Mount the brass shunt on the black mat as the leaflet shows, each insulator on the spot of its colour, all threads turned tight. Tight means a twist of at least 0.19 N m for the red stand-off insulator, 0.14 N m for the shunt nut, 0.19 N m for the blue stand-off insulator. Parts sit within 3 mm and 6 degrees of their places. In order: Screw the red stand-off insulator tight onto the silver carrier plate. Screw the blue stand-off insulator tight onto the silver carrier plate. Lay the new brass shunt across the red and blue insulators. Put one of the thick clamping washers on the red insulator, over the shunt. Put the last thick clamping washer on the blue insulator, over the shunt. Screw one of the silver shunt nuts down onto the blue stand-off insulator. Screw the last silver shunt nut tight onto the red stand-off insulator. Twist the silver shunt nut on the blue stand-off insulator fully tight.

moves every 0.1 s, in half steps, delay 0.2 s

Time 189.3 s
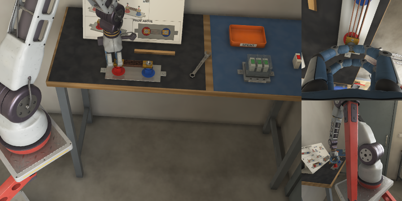C551 R472793536500600500511500401008t519488630i518511630m482506628r482494628e442651494

R504502507500548500500t500499500i500499500m500499500r500501500
R502502504500516500500i500501500m500501500r500499500
R501502502500504500500
R499502498500478500500t500499500i500501500m500501500r500499500
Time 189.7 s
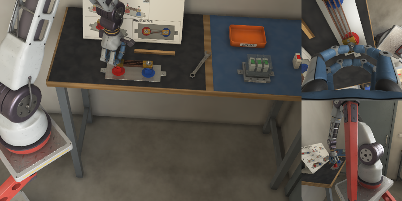C551 R472793539500600500461500408008t519488630i518512630m482506628r482493629e442652496

R497502490500434500500t500498500i500501500m500501500r500499500
R499500485500400500500t500495500i500505500m500505500r500495500
R503500483498386501500i500506500m500508501r500492501
R505500482498386501500m500508501
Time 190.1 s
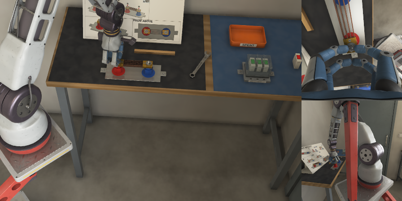C551 R472794537501600500488500401012t519485630i518514630m482508629r482492629e442652496

R507500483500386500500t500500501i500501500m500506501r500495501
R511500486501386502500m500503501r500497501
R513500491500386500500
R514500493500386500500
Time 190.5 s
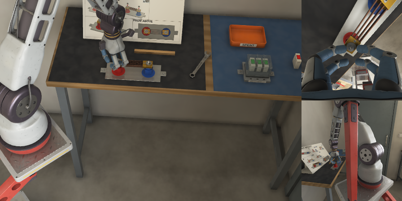C551 R473794534501600500564500423020t519482630i518518630m482516630r482484630e442651494

R517500494500386500500
R520500499500386500500
R517500503500386500500
R516500505500386500500
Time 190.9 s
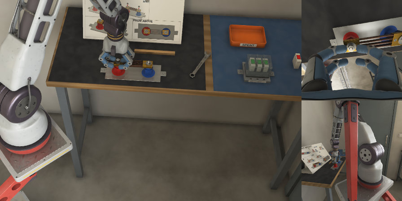C551 R476794532500600500599500483019t519482631i518518630m482517630r482483630e444651493

R515500508498388501500
R513500512500388500500
R510500515500386500500
R508500516500386500500
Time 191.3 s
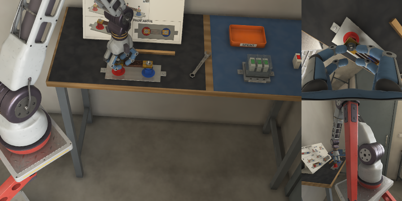C551 R480794534500600500574500567019t519482631i518518630m482517630r482483630e446652493

R504500518500386500500
R501500515500386500500
R497500517500386500500
R493500517500386500500
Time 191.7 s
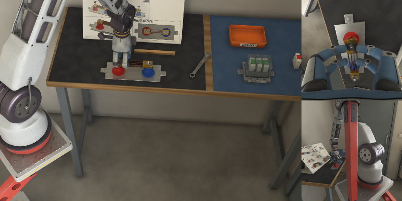C551 R481794537500600500502500600019t519482631i518518630m482517630r482483630e447653494

R490500516500386500500
R488500513500386500500
R487500509500388500500
R483500506500388500500t500504499i500497500m500497500r500503500
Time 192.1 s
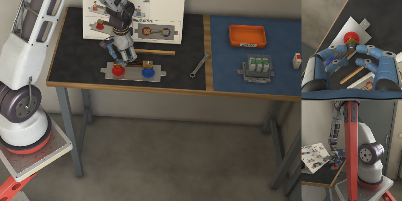C551 R480794540500600500429500570019t519482631i518518630m482517630r482483630e446654496

R481500503500386500500t500506499i500495500m500496500r500505500
R487500500500410500500t500505500m500496500
R493500499500454500500t500503500i500495500m500496500r500505500
Rt500501499i500495498m500495498r500505498
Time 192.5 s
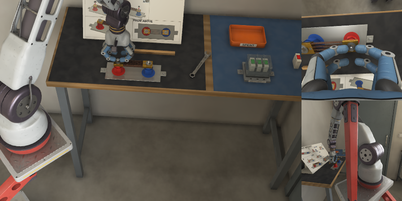C551 R477794542500600500400500508014t519486630i518515630m482515630r482485630e445654497

Rt500509493i500484490m500485490r500515490
R500502500500500500500t500516488i500476481m500477482r500523482
Ri500477482m500482486r500518485
Rt499516490i500477484m500483490r500517489
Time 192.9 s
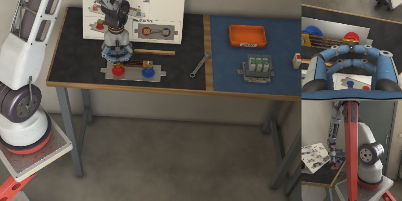C551 R476794541500600500401500487008t519488630i518512630m482506626r482494627e444653497

R504500500500524500500t499514492i500479487m500486492r500514492
R512500501500568500500t499513493i500480488m500487494r500513493
R515502499500600500500t500511493i500482489m500489494r500511493
R518502496500612500500t500509495i500485491m500492496r500508495
